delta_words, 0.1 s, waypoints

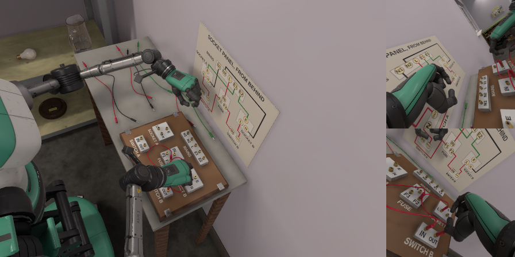R 39 806 364, 22 97 5, 81 -21 54, 5, tips 17 32 106, 18 62 108, 6 43 74, -10 40 66, -22 39 60. L 72 738 609, 46 82 -33, -66 57 49, 5, tips 18 -32 106, 18 -62 108, 6 -43 74, -10 -40 66, -21 -39 60. Base. Camera 900, 8 82 57, 99 -10 0

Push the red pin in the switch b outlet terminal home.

R left 1 down 13 near 2 tipaway 1 open 1t500500500i500500500m500500499r500500500l500500500 L away 1 tipaway 0 close 1t500500500i499500500m500500499r500500500l500500500 B500500500
